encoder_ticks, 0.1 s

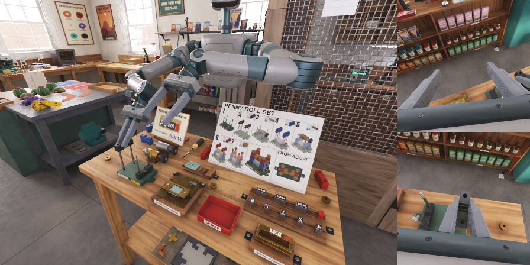R joints 70 22 -80 94 -149 73 67, 788 -46 148, 69 9 -72, 13 -99 0, 22. L joints 85 42 -83 114 -144 74 72, 760 171 318, 82 -8 -57, -10 -100 0, 104. Torso joints 813. Base. Camera 1098 618 538, -69 -55 -46, -62 78 -1
2839,2303,1136,3114,353,2876,2808,22,3015,2523,1103,3350,411,2891,2871,104,813,0,0,2048

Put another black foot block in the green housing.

2819,2300,1130,3101,331,2858,2813,0,3015,2523,1103,3350,411,2891,2872,104,813,0,0,2048
